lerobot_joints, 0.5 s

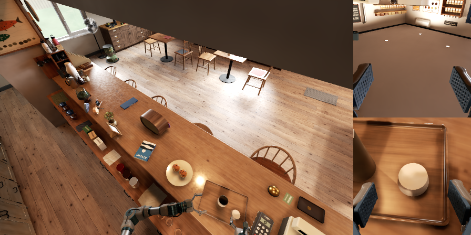R joints 66 33 -57 79 -128 52 15, 733 -168 115, 73 31 -61, 40 -91 1, 88. L joints 51 37 -47 104 -143 23 -156, 646 75 233, 77 -64 0, 64 77 -1, 94. Torso joints 451. Base. Camera 363 27 1383, 49 46 -74, 65 -76 -4
{"right_j1.pos": 65.8, "right_j2.pos": 33.3, "right_j3.pos": -56.8, "right_j4.pos": 78.8, "right_j5.pos": -127.8, "right_j6.pos": 52.1, "right_j7.pos": 15.4, "right_grip.pos": 92, "left_j1.pos": 51.0, "left_j2.pos": 37.3, "left_j3.pos": -46.5, "left_j4.pos": 103.9, "left_j5.pos": -143.1, "left_j6.pos": 23.3, "left_j7.pos": -156.2, "left_grip.pos": 98, "t1.pos": 451.3, "forward.pos": 0.0, "left.pos": 0.0, "turn_left.pos": 0.0}

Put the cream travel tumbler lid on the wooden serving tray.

{"right_j1.pos": 68.0, "right_j2.pos": 42.5, "right_j3.pos": -53.2, "right_j4.pos": 94.6, "right_j5.pos": -123.7, "right_j6.pos": 62.0, "right_j7.pos": 20.5, "right_grip.pos": 92, "left_j1.pos": 51.0, "left_j2.pos": 37.3, "left_j3.pos": -46.6, "left_j4.pos": 103.7, "left_j5.pos": -143.0, "left_j6.pos": 23.3, "left_j7.pos": -156.2, "left_grip.pos": 98, "t1.pos": 451.3, "forward.pos": 0.0, "left.pos": 0.2, "turn_left.pos": 0.0}
